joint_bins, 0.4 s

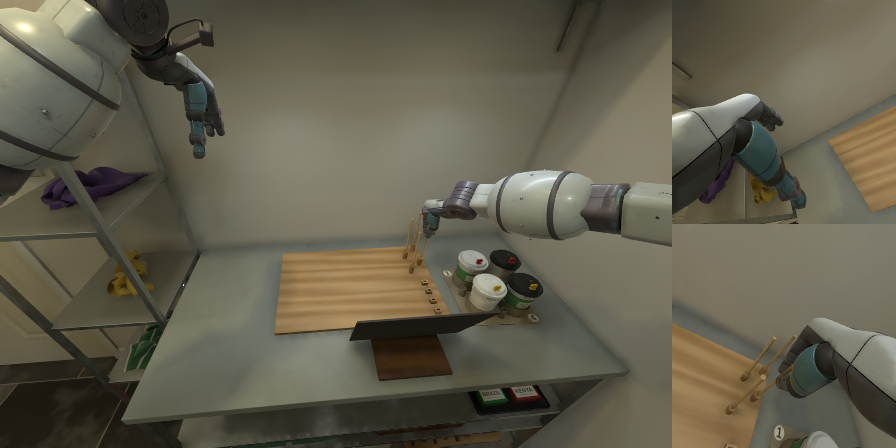R joints 102 54 -114 82 53 -37 61, 844 -423 176, 10 -1 -99, 99 -13 10, 0, tips 21 47 153, 24 70 155, 8 54 88. L joints 90 39 -47 100 56 -103 43, 743 196 562, 0 0 -100, -100 0 0, 119, tips 22 14 152, 30 -130 154, 6 -130 154. Torso joints 551. Base. Camera 138 -10 747, 81 -10 -58, -12 -99 0

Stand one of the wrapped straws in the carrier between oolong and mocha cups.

133 131 130 132 134 122 122 1 128 128 128 128 128 128 128 128 125 128 128 128 128 128 128 128 255 128 128 128 128 128 128 128 128 128 128 128 128 128
